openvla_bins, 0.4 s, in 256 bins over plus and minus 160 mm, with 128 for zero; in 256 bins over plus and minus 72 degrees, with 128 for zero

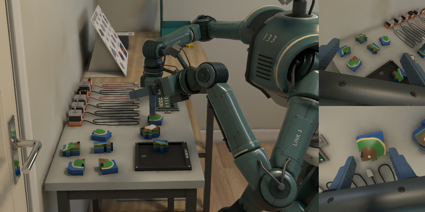R -19 5 1725, 0 93 36, -12 36 -93, 60. L -26 -40 1305, -73 16 67, 64 -18 74, 110. Base. Camera 673, 0 -94 -35

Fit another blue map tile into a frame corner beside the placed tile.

130 150 135 128 129 128 140 128 128 128 128 128 128 255 128 128 128
